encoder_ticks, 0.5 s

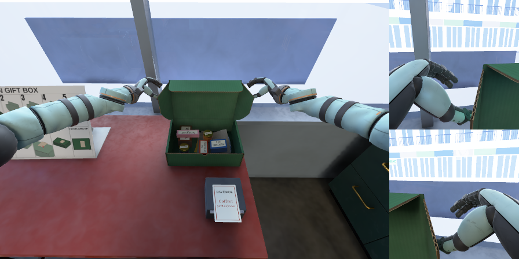R joints 76 56 -80 62 8 8 131, 726 -218 1038, 37 73 -58, 92 -20 33, 52, tips 13 7 105, 18 72 105, 3 72 105. L joints 78 49 -81 66 9 -4 136, 726 136 1038, 36 -73 -58, -93 -19 -33, 51, tips 12 -7 105, 18 -71 106, 4 -72 105. Torso joints 277. Base. Head 0 39. Camera 128 0 1408, 71 0 -70, 0 -100 0
2908,2680,1137,2758,2135,2136,3536,52,13,7,105,18,72,105,3,72,105,2940,2605,1129,2798,2147,2004,3598,51,12,-7,105,18,-71,106,4,-72,105,277,0,0,2048,2047,2492

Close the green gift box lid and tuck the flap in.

2939,2670,1091,2733,2092,2238,3504,52,13,7,105,18,72,105,3,72,105,2973,2593,1078,2767,2111,2118,3556,53,14,-6,105,18,-71,106,4,-72,105,277,0,0,2048,2048,2491
